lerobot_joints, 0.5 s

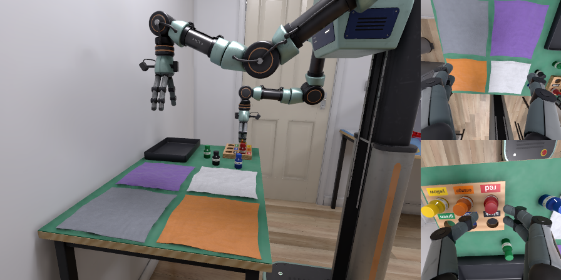R joints -10 20 104 19 -94 -85, 369 -329 106, 0 0 -100, 0 100 0, 43, tips 0 -31 146, 12 29 146, -12 30 147. L joints 45 -14 68 -11 -113 96, 613 125 315, 0 0 -100, 0 -100 0, 126, tips 0 75 145, 12 -74 147, -12 -74 147. Torso joints 861. Base. Camera 341 850 386, 16 -96 -24, -98 -17 2
{"right_j1.pos": -9.6, "right_j2.pos": 19.5, "right_j3.pos": 104.3, "right_j4.pos": 19.3, "right_j5.pos": -93.6, "right_j6.pos": -85.0, "right_grip.pos": 34, "right_thumb_x.pos": 0.0, "right_thumb_y.pos": -30.9, "right_thumb_z.pos": 145.6, "right_index_x.pos": 11.5, "right_index_y.pos": 29.4, "right_index_z.pos": 146.1, "right_middle_x.pos": -11.5, "right_middle_y.pos": 29.5, "right_middle_z.pos": 146.6, "left_j1.pos": 45.0, "left_j2.pos": -13.8, "left_j3.pos": 67.9, "left_j4.pos": -10.6, "left_j5.pos": -113.4, "left_j6.pos": 95.7, "left_grip.pos": 100, "left_thumb_x.pos": 0.0, "left_thumb_y.pos": 75.1, "left_thumb_z.pos": 145.4, "left_index_x.pos": 11.5, "left_index_y.pos": -74.1, "left_index_z.pos": 146.5, "left_middle_x.pos": -11.5, "left_middle_y.pos": -74.1, "left_middle_z.pos": 146.5, "t1.pos": 861.4, "forward.pos": 0.0, "left.pos": 0.0, "turn_left.pos": 0.0}

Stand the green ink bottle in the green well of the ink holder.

{"right_j1.pos": 5.6, "right_j2.pos": 12.0, "right_j3.pos": 93.2, "right_j4.pos": 12.2, "right_j5.pos": -98.5, "right_j6.pos": -89.0, "right_grip.pos": 35, "right_thumb_x.pos": 0.0, "right_thumb_y.pos": -31.1, "right_thumb_z.pos": 145.6, "right_index_x.pos": 11.5, "right_index_y.pos": 30.0, "right_index_z.pos": 146.0, "right_middle_x.pos": -11.5, "right_middle_y.pos": 29.7, "right_middle_z.pos": 146.5, "left_j1.pos": 45.0, "left_j2.pos": -13.9, "left_j3.pos": 68.1, "left_j4.pos": -10.7, "left_j5.pos": -113.5, "left_j6.pos": 95.6, "left_grip.pos": 100, "left_thumb_x.pos": 0.0, "left_thumb_y.pos": 75.2, "left_thumb_z.pos": 145.4, "left_index_x.pos": 11.5, "left_index_y.pos": -74.1, "left_index_z.pos": 146.5, "left_middle_x.pos": -11.5, "left_middle_y.pos": -74.1, "left_middle_z.pos": 146.5, "t1.pos": 861.4, "forward.pos": 0.0, "left.pos": 0.0, "turn_left.pos": 0.0}
